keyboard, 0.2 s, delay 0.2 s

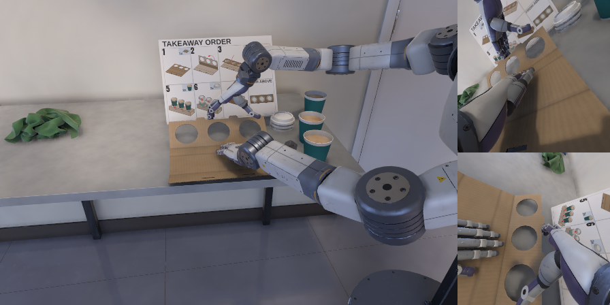R 19 464 947, 19 98 -6, -94 20 28, 96, tips 15 -36 106, 20 131 106, 4 130 108, -13 131 104, -31 125 83. L 38 553 781, -8 97 21, 30 22 -93, 30, tips 56 -104 75, 26 -143 98, 4 -154 101, -18 -145 97, -39 -121 88. Base. Camera 1279, 0 52 85, 100 0 0

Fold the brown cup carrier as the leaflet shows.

R> d3 r11 s26 index 1 1 0 L> x15 index 0 -1 -2
